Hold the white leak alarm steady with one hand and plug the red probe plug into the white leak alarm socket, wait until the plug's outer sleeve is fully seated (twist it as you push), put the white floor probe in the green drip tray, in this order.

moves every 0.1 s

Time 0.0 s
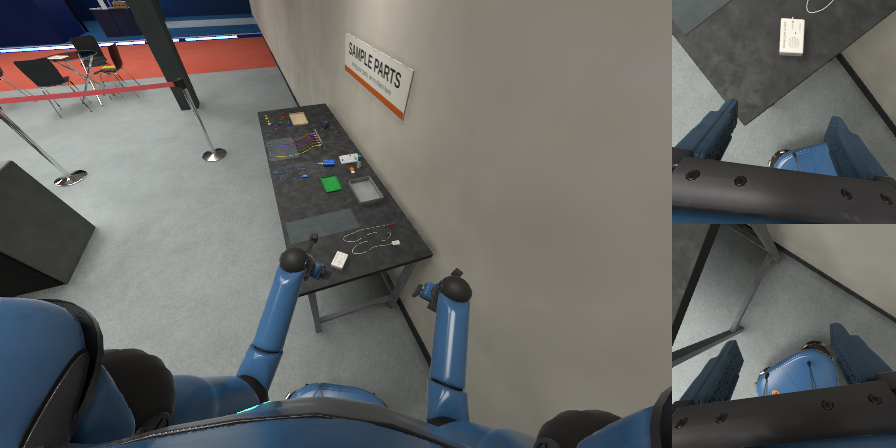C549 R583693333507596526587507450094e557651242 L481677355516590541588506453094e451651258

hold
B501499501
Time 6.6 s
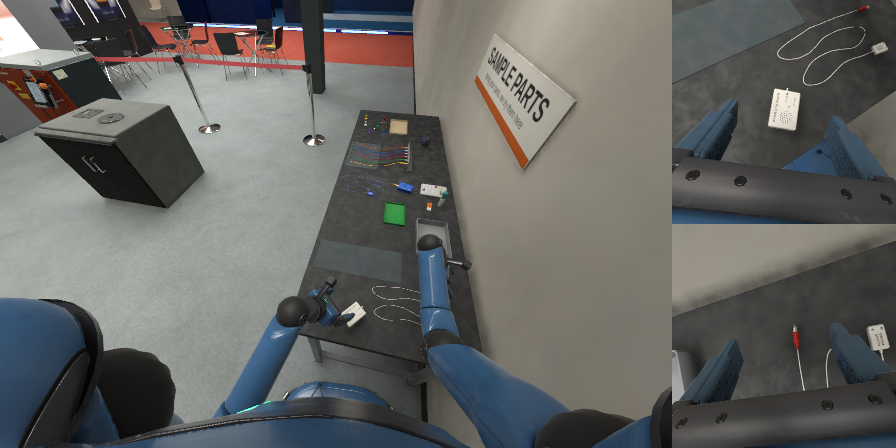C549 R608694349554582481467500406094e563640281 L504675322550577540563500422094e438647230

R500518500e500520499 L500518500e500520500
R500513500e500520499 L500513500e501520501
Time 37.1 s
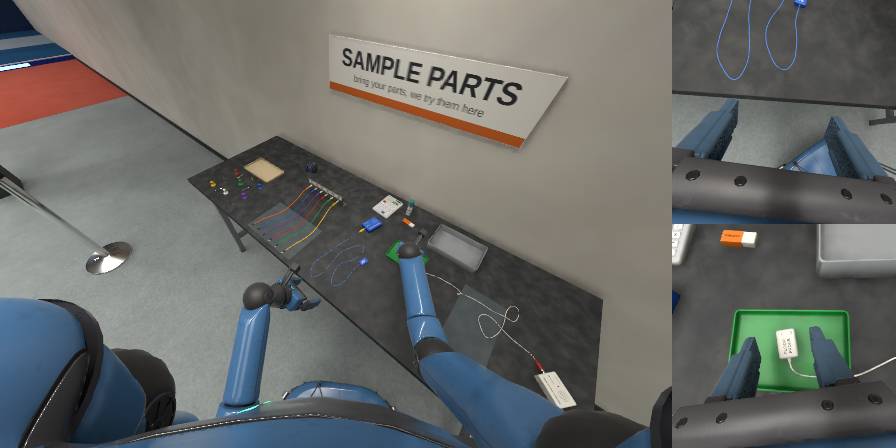C549 R578696389530577557588500453054e558644276 L476681334543579543570500429093e449649231

R487467478500500500504
R486469475
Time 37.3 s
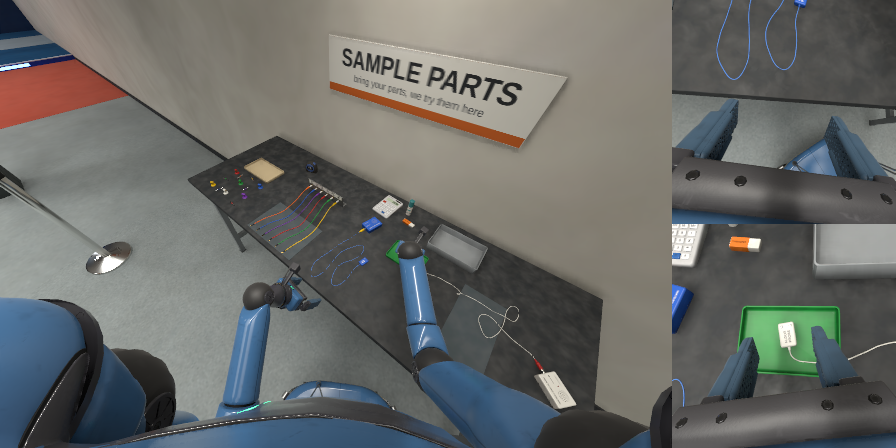C549 R575688384530576557588500453058e557646271 L476681335543579543570500429093e449649231

R486471475
R488477479
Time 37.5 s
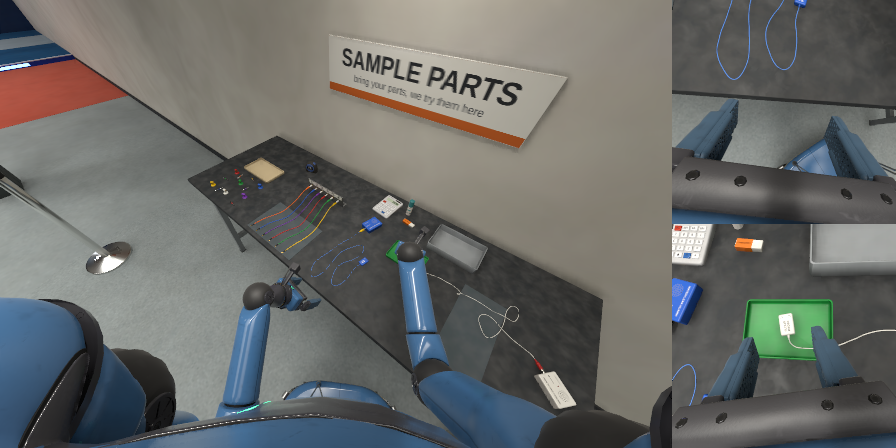C549 R572681379530576557588500453058e556648266 L476681334543579543570500429093e449649231

R491484484
R495492492
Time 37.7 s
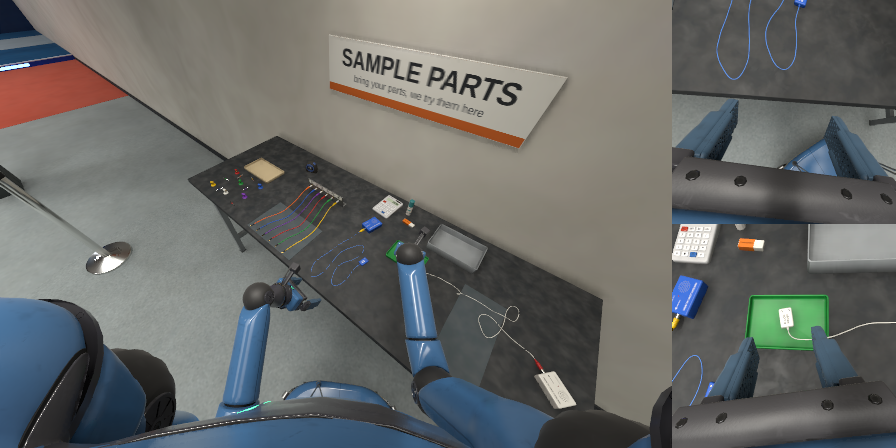C549 R570678375530576557588500453058e556648263 L476681335543579543570500429093e449649231

R499498498499501500503
hold
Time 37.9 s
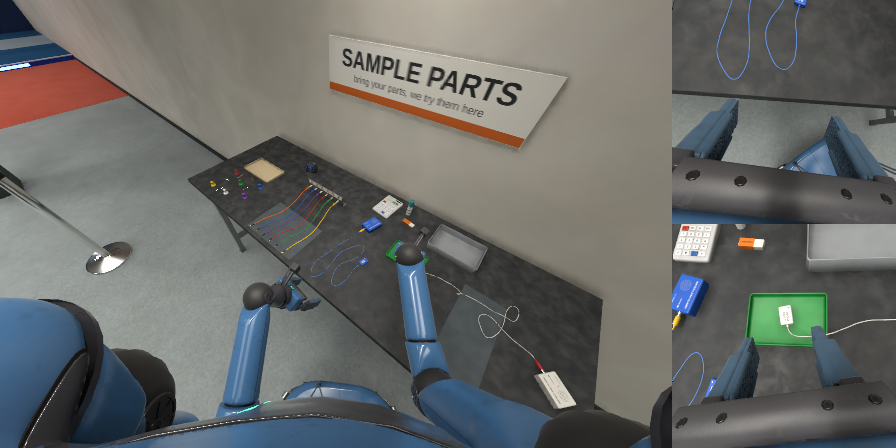C549 R570677374530576557588500453058e555648263 L476681335543579543570500429093e449649231

R500501500500500500500
R500500500
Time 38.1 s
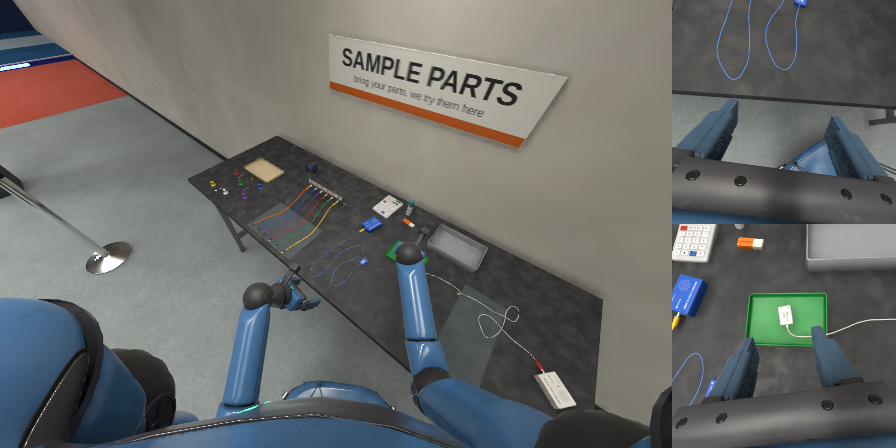C549 R570677374531577556588500452059e555648263 L476681334543579543570500429093e449649230

hold
hold
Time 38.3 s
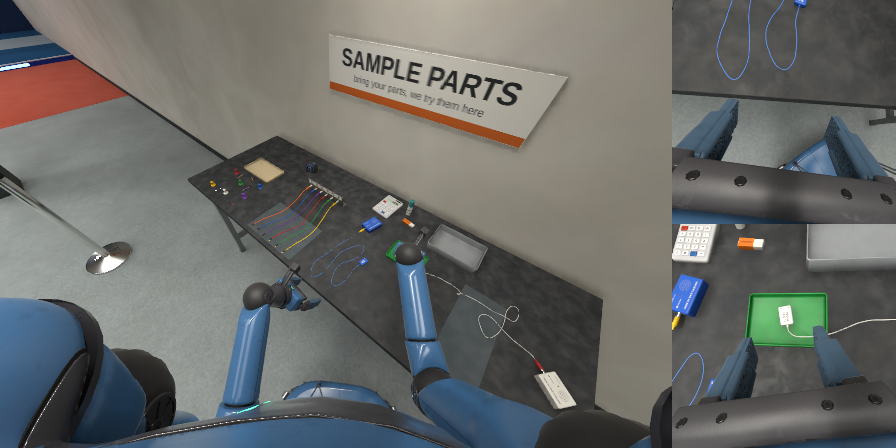C549 R570677374530577556588500453061e555648263 L476681334543579543570500429093e449649231

hold
hold
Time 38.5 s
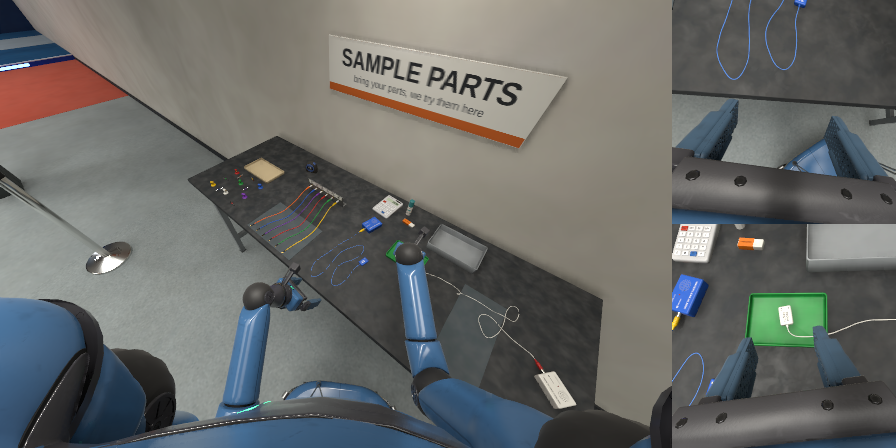C549 R570677374530577556588500453061e555648263 L476681335543579543570500429093e449649231

hold
hold
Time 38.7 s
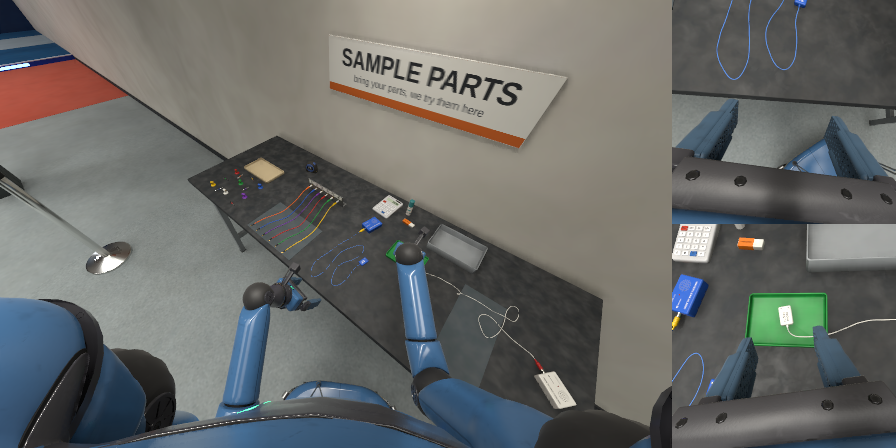C549 R570677374530577556588500453061e555648263 L476681334543579543570500429093e449649231

hold
hold
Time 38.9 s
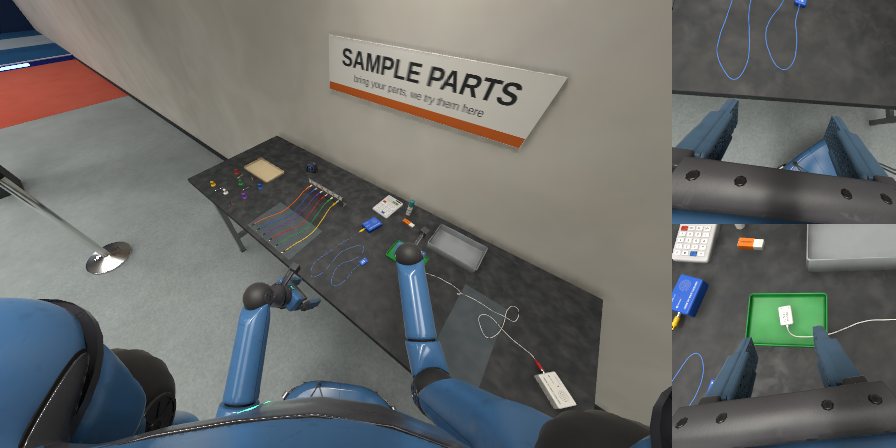C549 R570677374530577556588500453061e555648263 L476681334543579543570500429093e449649231

hold
hold
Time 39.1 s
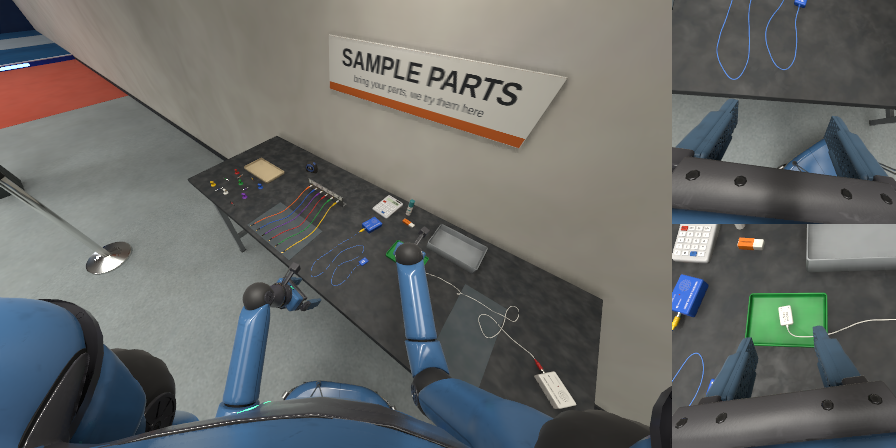C549 R570677374530577556588500453061e555648263 L476681334543579543570500429093e449649231

hold
hold
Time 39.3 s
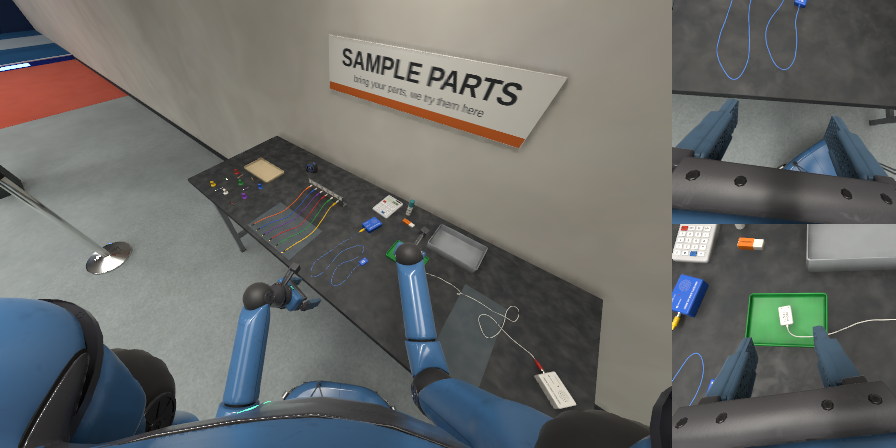C549 R570677374530577556588500453061e555648263 L476681334543579543570500429093e449649231

hold
hold
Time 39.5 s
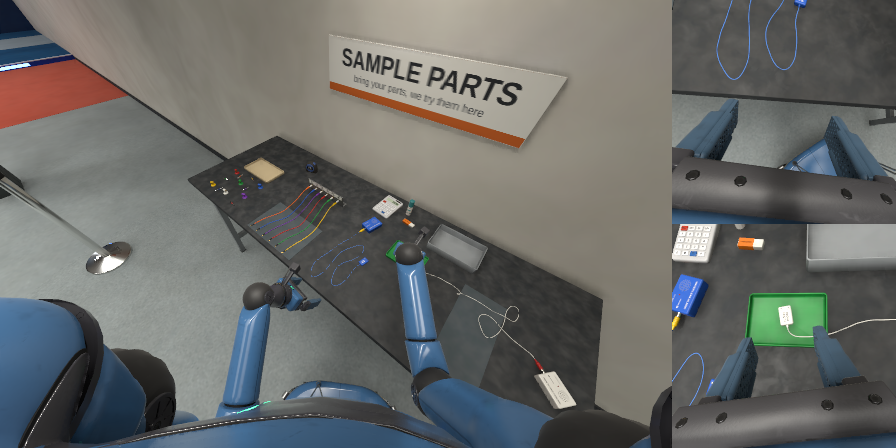C549 R570677374530577556588500453061e555648263 L476681334543579543570500429093e449649231

done
